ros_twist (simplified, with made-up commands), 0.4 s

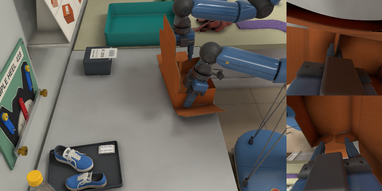R 563 -68 87, -1 0 -100, 97 25 -1, 67. L 537 139 26, 30 7 -95, 22 -97 0, 7. Base. Camera 599 1030 826, 9 -75 -65, -100 -9 -3

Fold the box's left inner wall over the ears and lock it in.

right_twist: {linear: {x: 0.000, y: 0.000, z: 0.000}, angular: {x: 0.00, y: 0.00, z: 0.00}}
right_gripper: {position: 0.068}
left_twist: {linear: {x: -0.002, y: -0.001, z: 0.014}, angular: {x: -0.02, y: -0.01, z: 0.00}}
left_gripper: {position: 0.024}
cmd_vel: {linear: {x: 0.000, y: 0.000}, angular: {z: 0.000}}
